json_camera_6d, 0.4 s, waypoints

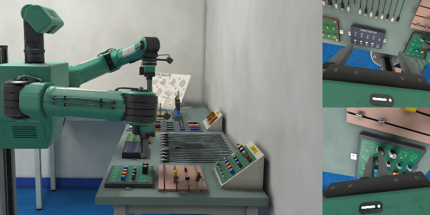R -65 177 1628, 0 99 14, 40 13 -91, 11. L -53 -68 1877, -1 99 15, 2 15 -99, 110. Camera 503, 1 -99 -15
{"right": {"position": [-0.065, 0.177, 1.628], "rotation": [0.915, -0.054, 0.400, 0.403, 0.132, -0.905], "gripper": 0.011}, "left": {"position": [-0.053, -0.068, 1.877], "rotation": [1.000, 0.006, 0.026, 0.025, 0.148, -0.989], "gripper": 0.110}}

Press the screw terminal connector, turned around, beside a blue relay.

{"right": {"position": [-0.128, 0.176, 1.646], "rotation": [0.429, -0.119, 0.895, 0.903, 0.064, -0.425], "gripper": 0.000}, "left": {"position": [-0.053, -0.068, 1.877], "rotation": [1.000, 0.007, 0.026, 0.025, 0.148, -0.989], "gripper": 0.110}}
